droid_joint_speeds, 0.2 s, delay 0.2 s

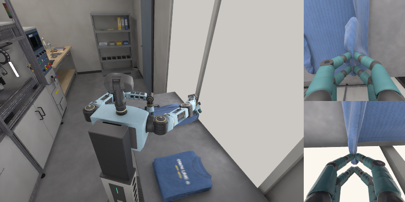R joints 86 39 -106 35 78 -63 -25, 643 -531 928, 22 -40 -89, 88 48 0, 0, tips 18 -6 132, 19 9 132, -19 5 132, -19 -5 131. L joints 88 0 -95 80 -91 85 -75, 431 -83 956, 1 1 -100, -91 -42 -1, 0, tips 19 3 131, 19 -12 131, -19 -13 130, -19 4 132. Torso joints 728. Base. Camera -542 -332 1810, 81 19 -56, 24 -97 1

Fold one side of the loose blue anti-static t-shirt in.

[0.04, 0.18, -0.02, 0.27, -0.06, 0.00, 0.09, 1.00, 0.000, 0.000, 0.000, 0.000, 0.000, 0.000, 0.000, 0.000, 0.000, 0.000, 0.000, 0.000, -0.02, -0.01, 0.02, 0.06, 0.02, -0.02, 0.07, 1.00, 0.000, 0.000, 0.000, 0.000, 0.000, 0.000, 0.000, 0.000, 0.000, 0.000, 0.000, 0.000, 0.000, 0.031, 0.016, 0.00]
